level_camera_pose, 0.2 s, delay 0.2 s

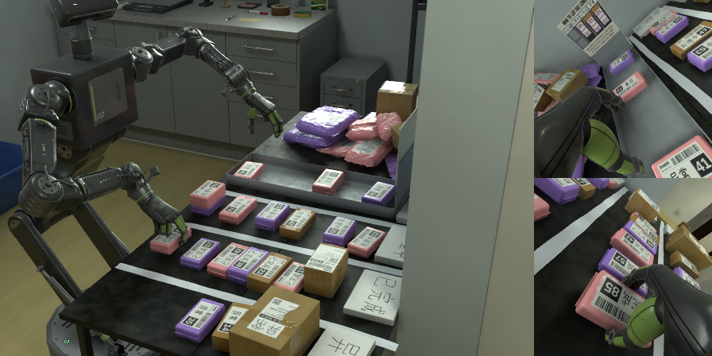R -303 1029 1662, 6 100 -3, 90 -7 -44, 64, tips 15 8 124, 24 87 126, 6 87 125, -10 43 56, -22 41 51. L -23 891 2132, 7 100 -3, -90 8 44, 85, tips 15 3 124, 24 -96 126, 7 -97 125, -10 -40 66, -22 -39 60. Base. Camera 1073, -1 45 89, 100 2 0
R424757666506600497590493456064t500500500i500500500m500500500r500500500l500500500 L494723783507600497410508544085t500500500i500500500m500500500r500500500l500500500 B500500500

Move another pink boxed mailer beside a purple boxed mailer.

R424758665506600497590493456049t502535494i499483499m500483497 Lt500501500m500499500
